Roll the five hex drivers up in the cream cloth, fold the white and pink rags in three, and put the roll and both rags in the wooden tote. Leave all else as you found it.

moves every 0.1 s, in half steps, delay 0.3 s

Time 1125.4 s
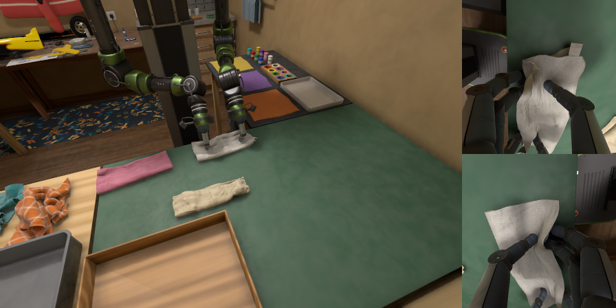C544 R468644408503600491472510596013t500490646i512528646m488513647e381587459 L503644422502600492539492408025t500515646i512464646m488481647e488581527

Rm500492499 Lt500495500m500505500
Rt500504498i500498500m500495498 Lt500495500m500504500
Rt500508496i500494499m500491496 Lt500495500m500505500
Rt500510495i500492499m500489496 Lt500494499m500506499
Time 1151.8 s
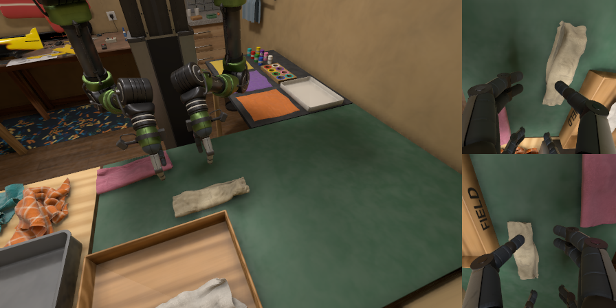C544 R441619353503599490464511593045t500468645i512531647m488531646e374597430 L475618369503600491539490408050t500534645i512467646m488467647e501599461

B447496499
B451496500
B462497500
L504504489 B478498500
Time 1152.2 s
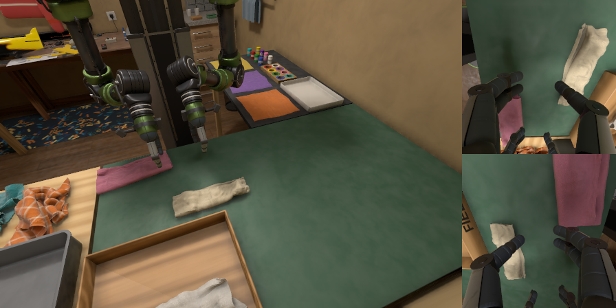C544 R434618370503599490465511593045t500468645i512531647m488531646e368596444 L468618385503599490539490408050t500534645i512467646m488467647e495598475

B493497500
B498487500
B495473500
B489459500
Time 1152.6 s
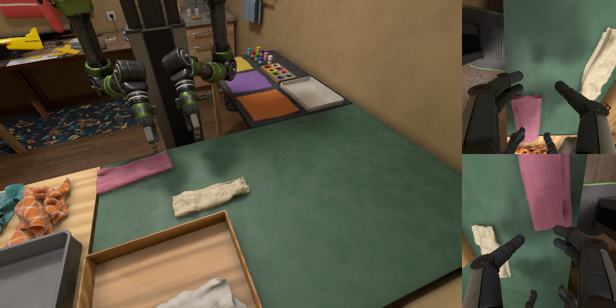C544 R428618383504599489465511593045t500468645i512531647m488531646e362597459 L462617399503599490539489408050t500534645i512467646m488467647e488599490

B485449500
B483444499
R497498503500500500500 B484445499
B487451500
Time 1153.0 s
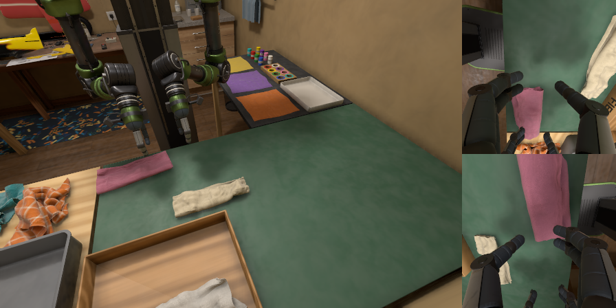C544 R416619380503599490464510593045t500468645i512531647m488531646e352597458 L451618395502600491539491408050t500534645i512467646m488467647e478599488

B490460501
B493473500
B497488500
hold
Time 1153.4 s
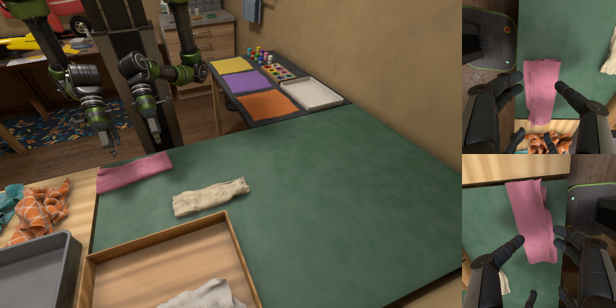C544 R391618380503599490465511593045t500468645i512531647m488531646e328597457 L425618395503599490539490408050t500534645i512467646m488467647e454599488

hold
hold
hold
hold
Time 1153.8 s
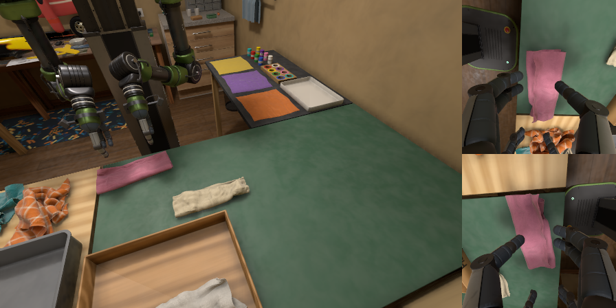C544 R387618379503599490465511593045t500468645i512531647m488531646e320597456 L421618394503599490539490408050t500534645i512467646m488467647e447599487

hold
hold
hold
hold
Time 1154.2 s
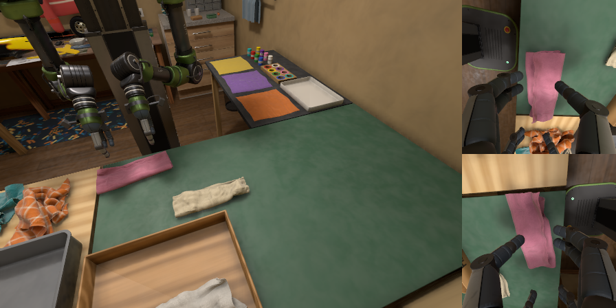C544 R387618379503599490465510593045t500468645i512531647m488531646e321597456 L421618394503600490539490408050t500534645i512467646m488467647e447599487

R501506503t500499500i500501500m500501500 L499508502
R499516502500498500500 L497516503500498500500
R500530500500494500500 L495530502
R502540501500492500500i500501500 L495540502500496500500
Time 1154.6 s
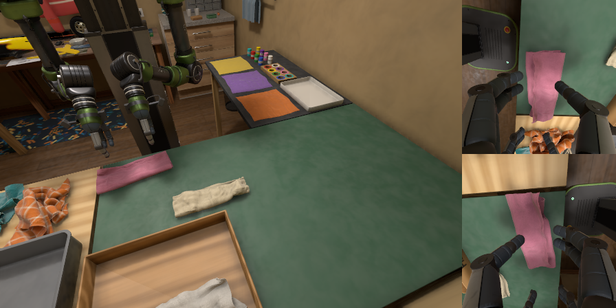C544 R387618379503599490465511593045t500468645i512531647m488531646e320597456 L421618394503600490539490408050t500534645i512467646m488467647e447599487

R502546501500492500500 L495548502
R502548501500492500500 L494550504498496499500
R502548501 L494550504498494499500
R502548501500494500500 L494550504
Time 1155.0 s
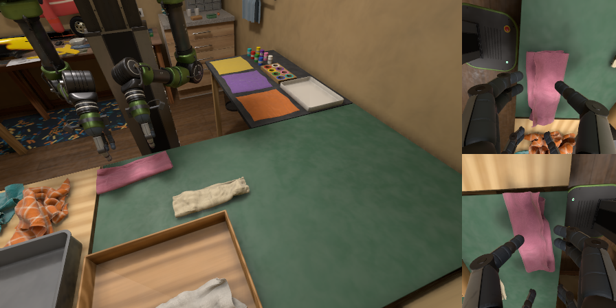C544 R387623379503599490462510592047t500467645i512532647m488531646e319596457 L420623394503600491540490409050t500534645i512467646m488467647e448598488

R502544501499494502500 L495546502499496502500
R503540499497494501500 L495540502
R503534499 L497534501500498500500
R500530500 L497530501
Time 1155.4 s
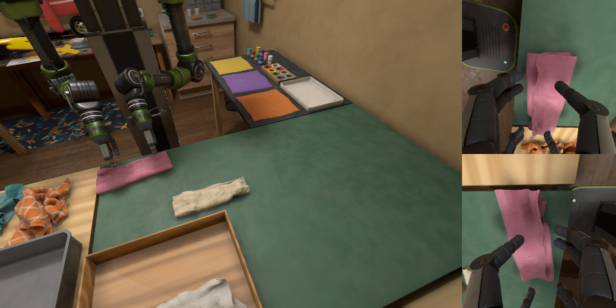C544 R388631379503599490458510590047t500467645i512532647m488532646e318596459 L420631395503599490543490410050t500534645i512467646m488467647e449598490

R500524500 L499526502
R500524500 L500524500
R500524500 L500524500
R500524500 L500524500
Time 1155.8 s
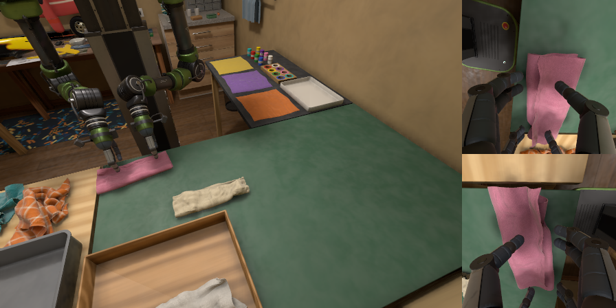C544 R388637379503599490456511589047t500467645i512532647m488532646e317595460 L419637395503599490544490411050t500534645i512467646m488467647e450598491

R500524500 L500524500
R499524502 L500524500
R499520502 L500520500
R499516502 L500516500
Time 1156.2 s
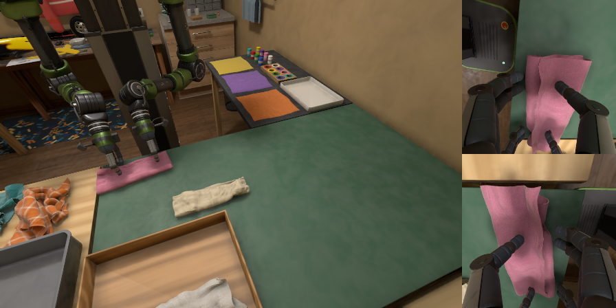C544 R388641378503599490456511589047t500467645i512532647m488532646e317595460 L419641395503599490544490411050t500534645i512467646m488467647e450598491

hold
hold
Rm500501501
Rm500502501 Lm500499500
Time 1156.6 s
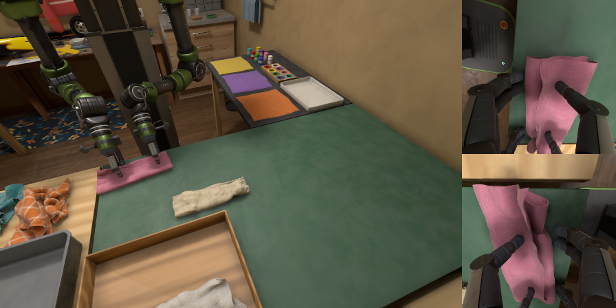C544 R388644379503599490456511589047t500467645i512532646m488531646e317595460 L419644395503599490544490411050t500534645i512467646m488467647e450598491

Li500499501
hold
Rt500505500i500496500m500496501 Lt500495500i500504501m500504500
hold
Ri500496500 Lt500495500m500504500
R503506499t500505500i500496500m500496500 Lt500495500i500505500m500504500
Ri500496500m500495500 Lt500495500m500504500
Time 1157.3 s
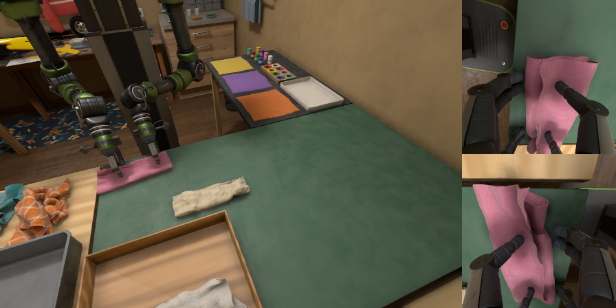C544 R388644379503599490456510589046t500468645i512531646m488531646e317595460 L419644395503600491544490411049t500534645i512468646m488468646e450598491

Rt500504500i500496500 Lt500495500m500504500
Rt500504500i500496500 Lt500495500m500504500
Rt500504500i500496500 Lt500495500m500504500
Rt500504500i500496500 Lt500495500m500504500
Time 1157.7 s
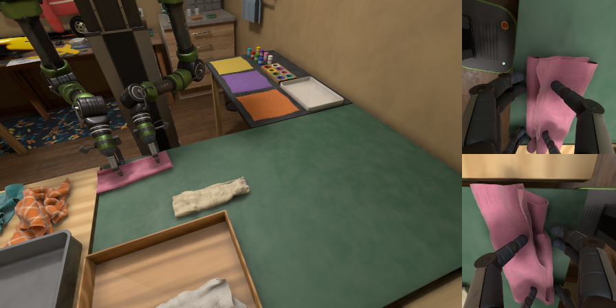C544 R388644379503599490456510589036t500474645i512526646m488529646e317595460 L419644395503600491544490411039t500527645i512469646m488473646e450598491

Rt500505500i500496500m500501500 Lt500495500i500500501m500504500
Ri500496500 Lt500495500m500504500
Rt500505500i500496500 Lt500495500m500504500
R501504498t500505500i500496500m500501501 Lt500495500m500504500
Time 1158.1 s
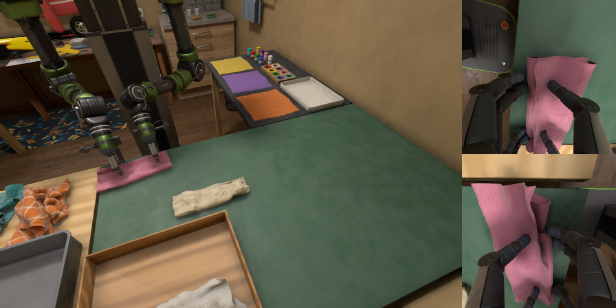C544 R388644379503599490456510589029t500478645i512521646m488529646e317595460 L419644395503600491544490411031t500521645i512469646m488477646e450598491

Rt500505500i500496500m500502501 Lt500495500m500504500
Rt500505500i500496500 Lt500495500m500504500
R500504500500500500500t500505500i500496500 Lt500495500m500504500
Rt500505500i500495500 Lt500495500m500504500
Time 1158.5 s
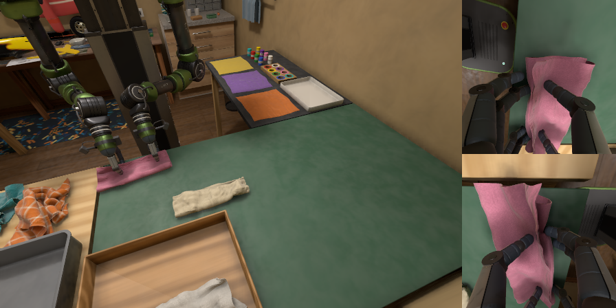C544 R388644379503599490456510589022t500484645i512517646m488530645e317595460 L419644395503600491544490411023t500515646i512468646m488482646e450598491

Rt500505500i500495500 Lt500495500m500504500
Rt500505500i500495500 Lt500495500m500504500
Rt500506500i500494500 Lt500495500m500504500
Rt500506499i500494499 Lt500494500m500505500
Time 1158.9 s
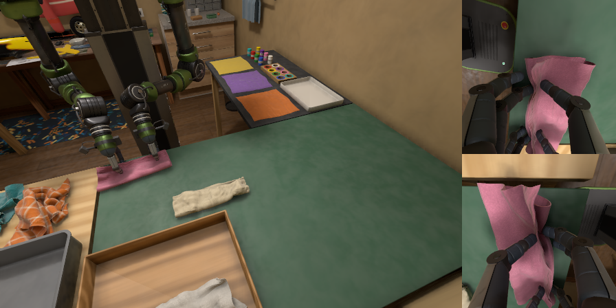C544 R388644379503599490456510589015t500489646i512513647m488530645e317595460 L419644395503600491544490411016t500510646i512468646m488486646e450598491

Rt500506499i500493499 Lm500505500
Rt500503499i500497499m500500501 Lm500506499
Rt500506497i500494497m500498500 Lt500498499m500508499
Rt500509495i500491496m500495499 Lt500494497i500502500m500505498
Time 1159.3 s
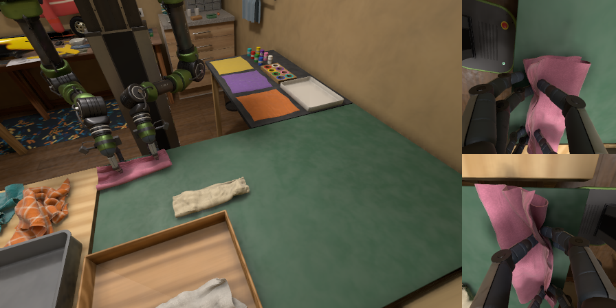C544 R388644379503599490456510589010t500493646i512511648m488530646e317595460 L419644395503600491544490411010t500505646i512468646m488488647e450598491

Rm500495500 Lt500491496i500505500m500507497
Lt500489495i500507499m500509496
Lm500509496
hold
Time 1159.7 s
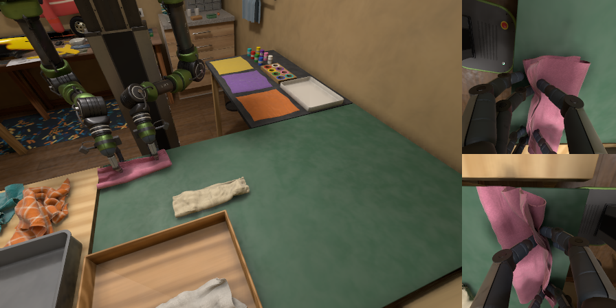C544 R388644379503599490456510589007t500495645i512510647m488529646e317595460 L419644395503599491544490411009t500504647i512468646m488489648e450598491

hold
hold
hold
hold
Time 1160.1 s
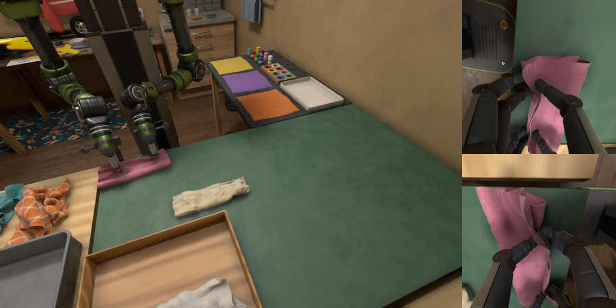C544 R388644379503599490456510589005t500496645i512510647m488526646e317595460 L419644394503599490544490411004t500502646i512474646m488488648e450598491

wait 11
Rt500512495i500488496m500495499 Lt500488493i500504499m500514495
Rt500516492i500484494m500491498 Lt500483490i500508498m500517493
Rt500516491i500484493 Lm500518493
Rt500516491i500483493m500494498
R500504500i500482493m500496499 Li500503499
hold
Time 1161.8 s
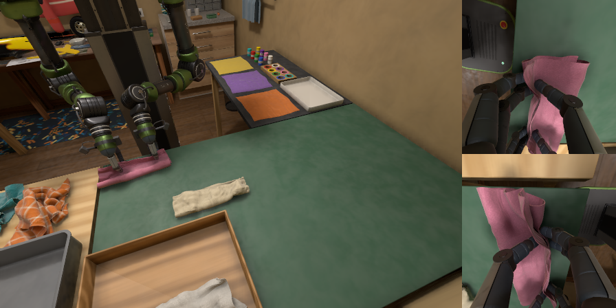C544 R388644379503599490456510589002t500497645i512511647m488522645e317595460 L419644394503599490544489411001t500501645i512477645m488488648e450598491

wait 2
R500502500 L499502502
R500498500 L499498502
R500494500 L500494500
R500490500 L502490501
R501488498i500481492 L503486499m500519492
R501484498 L503484499
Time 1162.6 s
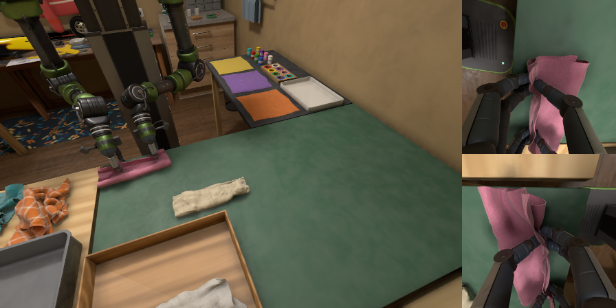C544 R388644378503599490456510589000t500499644i512511648m488518644e317595460 L419644394503599490544490411000t500500645i512481644m488488648e450598491

R501482498t500514493 L501482498
R501480498 L501482496
R501480498i500480492 L501480496
R503480497m500497499 L503482497
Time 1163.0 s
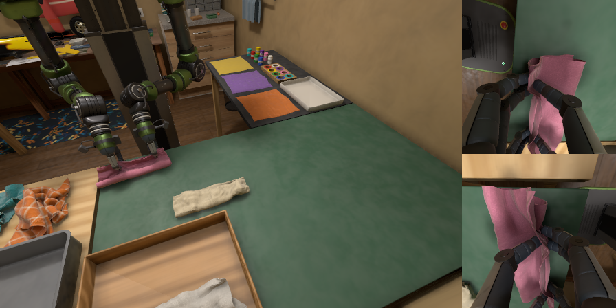C544 R388643378503599490456510589000t500500643i512512648m488518644e317595460 L419643394503599490544490411000t500499644i512482644m488487648e450598491

R503484499t500514492 L503484499
R503486499i500479491 L503488499
R500492500 L500492500
L500494500
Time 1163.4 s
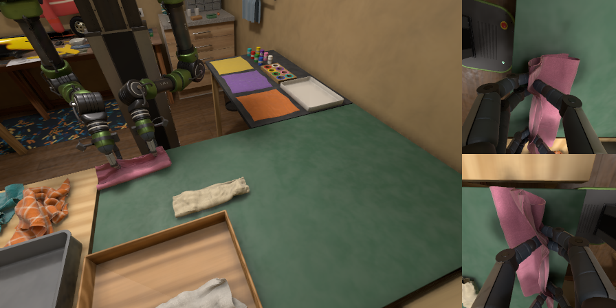C544 R388640378503599490456510589000t500501644i512512649m488517644e318595459 L419640393503599490544490411000t500499644i512482644m488487648e449598490

hold
hold
hold
hold
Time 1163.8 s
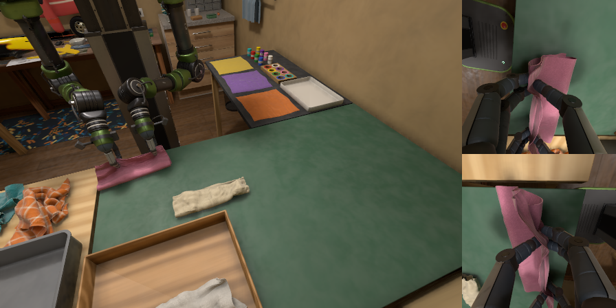C544 R389638377503599490456510589000t500501644i512512649m488517644e319596459 L420638393503599490544490411000t500499644i512482644m488487648e449598490

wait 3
R497500501
hold
hold
R500500500
hold
hold
R500494500 L500494500
R501486498498502499500 L503488497498500499500
R502476494 L505478493498502499500
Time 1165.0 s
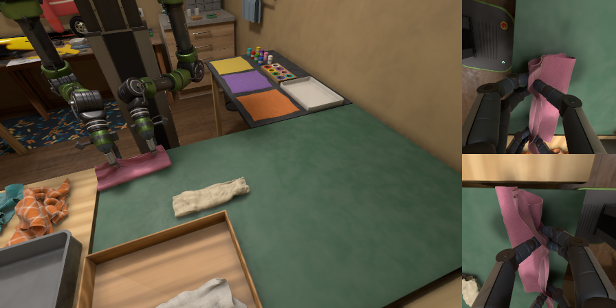C544 R388638377503599490456510589000t500501644i512512649m488517644e319596459 L420638393503599490544490411000t500499644i512482644m488487648e449598490

R503470491496504499500 L506470489
R504466489496504499500 L507464486496502499500
R504464489 L507462486496504499500
R506462489499504497500 L507462486
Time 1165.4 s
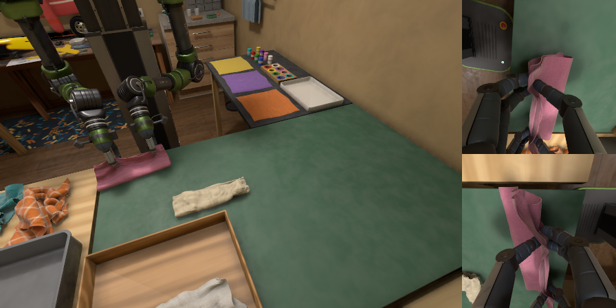C544 R389636376503599489457511590000t500501644i512512649m488517644e319596459 L420636392504599489543489410000t500499644i512482644m488487648e449598490

R506462489497506497500 L507464486496504499500
R504460489 L508460484
R505456487496506499500 L508456482496504499500
R505452485496506499500 L509452480497504497500
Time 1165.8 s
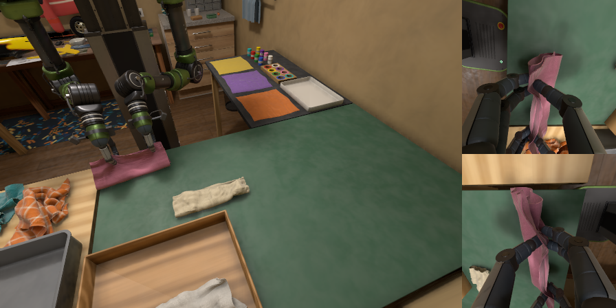C544 R390630374504599488459513590000t500501644i512512649m488517644e321596457 L421630390504599488541487410000t500499644i512482644m488487648e447598488

R505448485496508499500 L508448477495504496500
R505446485496508499500 L509446475495504496500
R505444485495508496500 L510444476494504498500
R505444485495508496500 L510444476496504499500
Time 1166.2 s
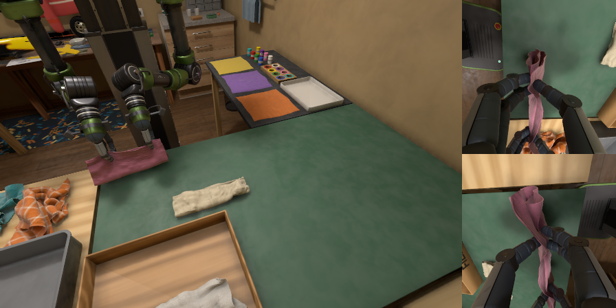C544 R391623372505599486463515592000t500501644i512512649m488517644e323597454 L423623386504599486539485409000t500499644i512482644m488487648e446599485

R505444485495508496500 L511444474496506499500
R505444485496510499500 L510446476497506497500
R505446485496510499500 L510446476495504496500
R506454487496508499500 L509454480494504498500
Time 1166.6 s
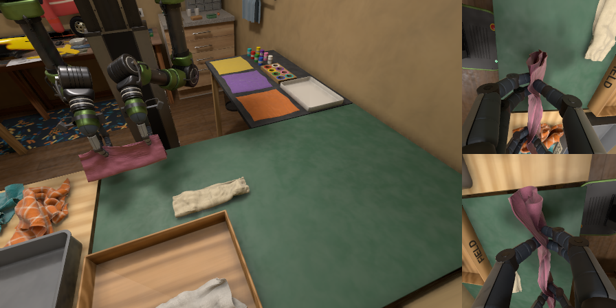C544 R391614369506598483467518593000t500501644i512512649m488517644e327598451 L424614382505598483537482409000t500499644i512482644m488487648e443599480

R505462491 L505462485
L503476491498502499500
R500488500498502499500
hold
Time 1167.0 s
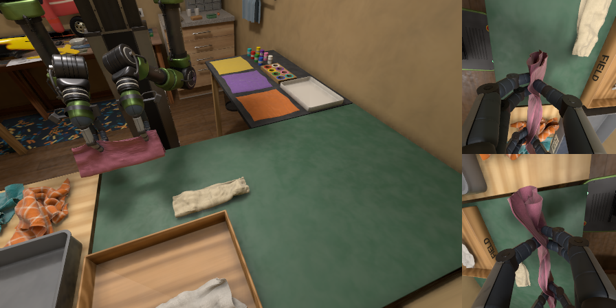C544 R393606366506598481472520594000t500501644i512512649m488517644e331599446 L426606378506598481534480408000t500499644i512482644m488487648e441599474

hold
R499498502
hold
hold
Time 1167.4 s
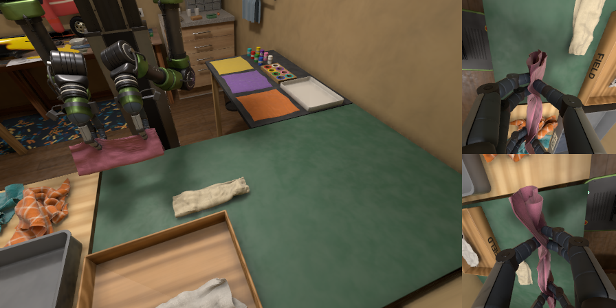C544 R393604366506598480473521594000t500501644i512512649m488517644e333599445 L426603377506598480534479408000t500499644i512482644m488487648e440599472

hold
B501507500
B504520500
L505500504 B506535500
B508547500
B510556501
B511559501
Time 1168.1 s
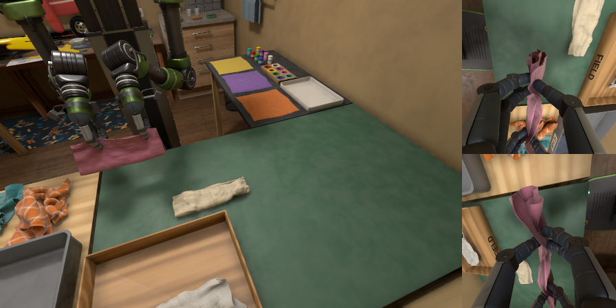C544 R395604366507598480473521594000t500501644i512512649m488517644e336599445 L428603377507598480533479408000t500499644i512482644m488487648e444599473

B510556500
B508548500
B506536500
B504522500
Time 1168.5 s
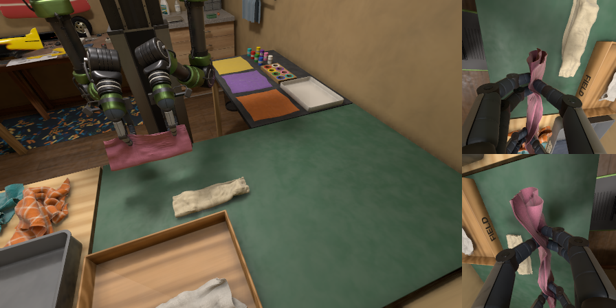C544 R419604370506598480473521594000t500501644i512512649m488517644e359599448 L453604381506598480534479408000t500499644i512482644m488487648e466599477

B503508500
B510500500
B523498500
B537499500
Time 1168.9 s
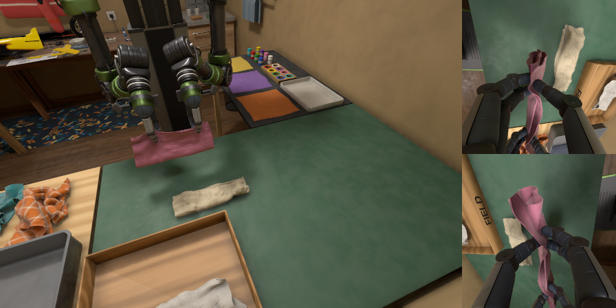C544 R436604373506598480473521594000t500501644i512512649m488517644e375599451 L470604384506598480534479408000t500499644i512482644m488487648e483599479

B547501500
B552501500
B550501500
B543500500
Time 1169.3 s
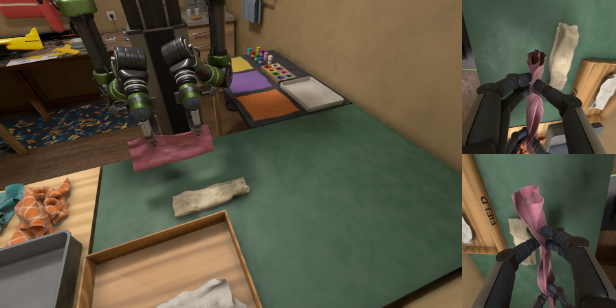C544 R436603365507598479473522594000t500501644i512512649m488517644e378599443 L470603376507598480534478408000t500499644i512482644m488487648e485599471

B533500499
B519500499
R497496508
hold
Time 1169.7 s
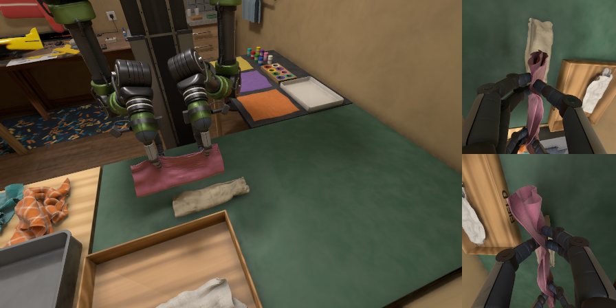C544 R445604343506598480473521594000t500501644i512512649m488517644e385599423 L479604354506598481534480408000t500499644i512482644m488487648e492599451

hold
hold
hold
hold
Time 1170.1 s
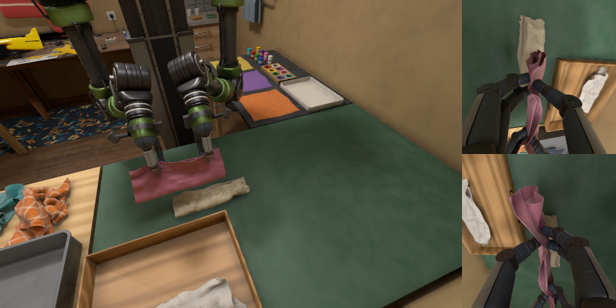C544 R446604340506598480473521594000t500501644i512512649m488517644e386599419 L479603351506598480534479408000t500499644i512482644m488487648e494599447

hold
hold
hold
hold
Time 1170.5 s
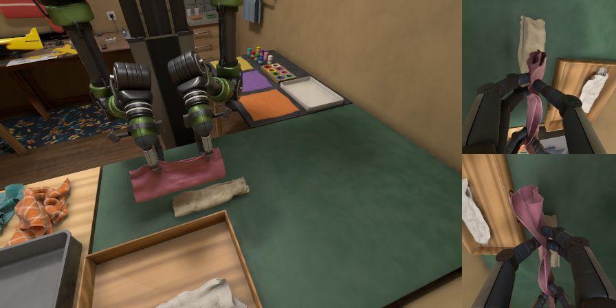C544 R446604340506598480473521594000t500501644i512512649m488517644e386599419 L480604351506598480534479408000t500499644i512482644m488487648e494599446

hold
hold
hold
hold
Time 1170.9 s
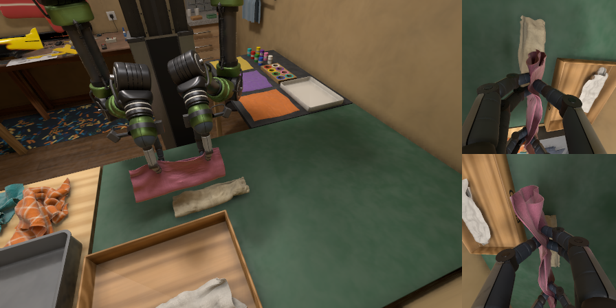C544 R446604340506598480473521594000t500501644i512512649m488517644e386599419 L479603351506598480534479408000t500499644i512482644m488487648e494599446

R500498487 L500498487
R501496466498502499500 L501496466498500499500
R503494437 L503494437
R504494415498504499500 L504494415496502499500
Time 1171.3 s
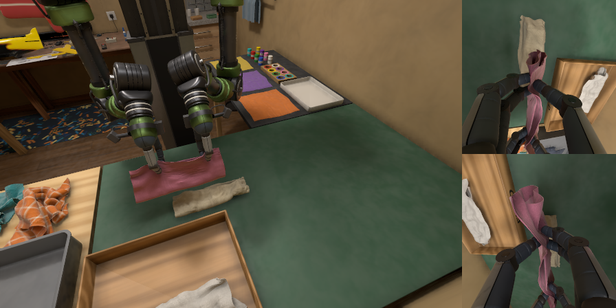C544 R446604340506598480473521594000t500501644i512512649m488517644e386599419 L480604351506598480534479408000t500499644i512482644m488487648e494599446

R504494402497504497500 L506494403
R506492398 L506494398496502499500
R506492398497502497500 L506490396
R506490398496502499500 L506490398494502498500
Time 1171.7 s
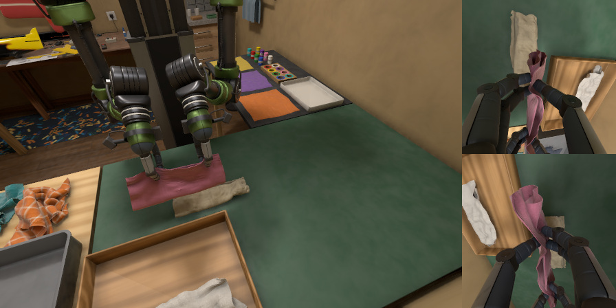C544 R447603332506598479474522594000t500501644i512512649m488517644e391599414 L480603342507598479533478408000t500499644i512482644m488487648e492599439

R504492398496504499500 L506490398
R506492398494504498500 L508494399494502498500
R505494400494504498500 L508496399
R506498403494504498500 L509500401494500498500
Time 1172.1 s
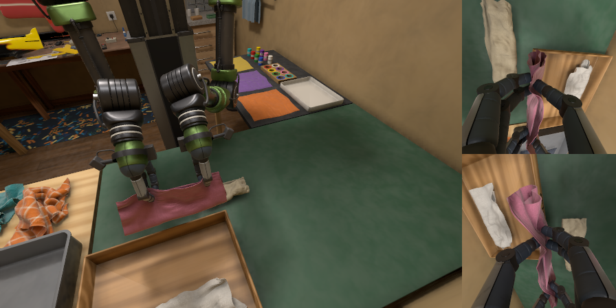C544 R448602314507597478476523594000t500501644i512512649m488517644e398598403 L481602325507597478532477408000t500499644i512482644m488487648e489596425

R508504405494504498500 L508504405494500498500
R508508410492502497500 L509508408492502497500
R509512412492502497500 L510510410492502497500
R509512412493502495500 L510512410492502497500
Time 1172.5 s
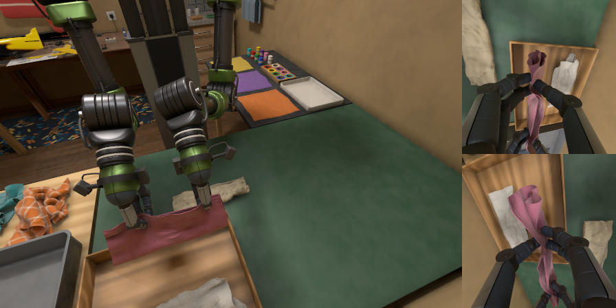C544 R449602297508597476478525594000t500501644i512512649m488517644e404596392 L482602308508597476531475408000t500499644i512482644m488487648e487591413

R509514412493502495500 L511514413492500497500
R509512412493502495500 L509514412492500497500
R507514412492502497500 L509514412492502497500
R509512414492502497500 L509512412492502497500
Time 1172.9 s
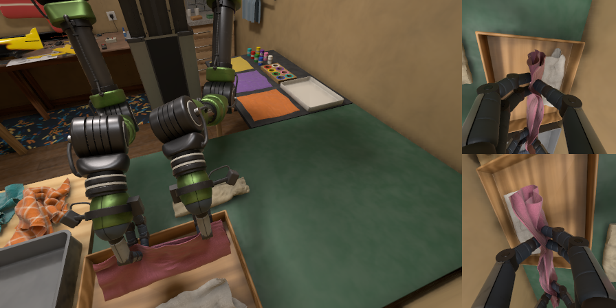C544 R450604282508596473480528594000t500501644i512512649m488517644e407593383 L484603292509596473530471409000t500499644i512482644m488487648e487586403

R508516422494502498500 L510514421
R508516435494502498500 L510518434494500500500
R509520450 L509522450494500500500
R508522465494500498500 L508524465
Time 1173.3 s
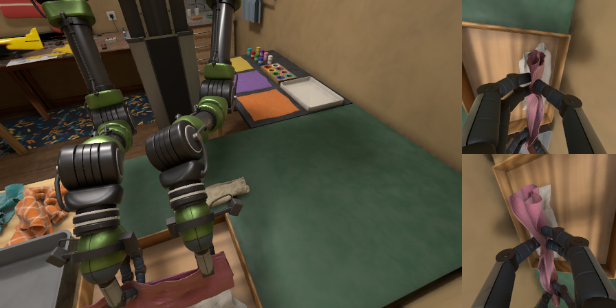C544 R452606267510595470482532593000t500501644i512512649m488517644e409588374 L485606277510595470529468410000t500499644i512482644m488487648e487580393

R507524473 L507524473496500499500
R507524475496500499500 L509524475496500499500
R507526475496500499500 L509526475496500499500
R506526477 L509526475496500499500
